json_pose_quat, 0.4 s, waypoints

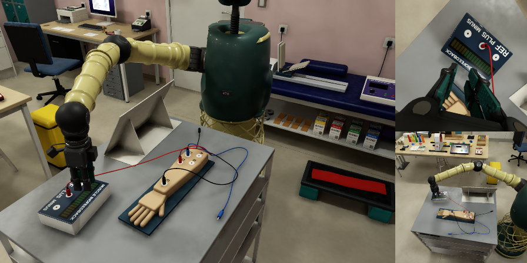R 1002 -286 160, 3 -6 -100, -96 -28 -1, 27. Base. Camera 1581 256 800, -81 -24 -54, -28 96 -1
{"arm": {"position": [1.002, -0.286, 0.160], "rotation": [0.016, 0.799, -0.601, 0.032], "gripper": 0.027}, "base": [0.000, 0.000, 0.000]}

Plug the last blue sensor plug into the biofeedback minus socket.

{"arm": {"position": [0.995, -0.173, 0.159], "rotation": [0.132, 0.807, -0.536, 0.211]}}
